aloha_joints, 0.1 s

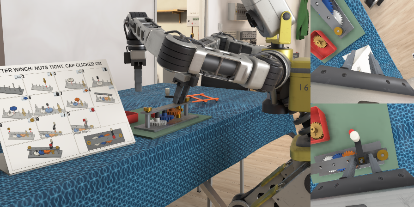R joints 104 22 -94 115 -98 92 -74, 410 -46 90, 35 -9 -93, -24 -97 0, 38. L joints 109 52 -87 96 104 -106 -105, 441 256 179, 0 0 -100, -48 88 0, 41. Torso joints 241. Base. Camera -129 1415 367, 40 -90 -19, -92 -40 0
[1.903, 0.902, -1.516, 1.675, 1.820, -1.859, -1.829, 0.37, 1.807, 0.388, -1.635, 2.002, -1.718, 1.604, -1.294, 0.34, 0.241, 0.000, 0.000, 0.000]

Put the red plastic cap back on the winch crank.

[1.903, 0.902, -1.516, 1.675, 1.820, -1.858, -1.829, 0.37, 1.813, 0.388, -1.629, 2.000, -1.710, 1.609, -1.297, 0.34, 0.242, 0.000, 0.000, 0.000]
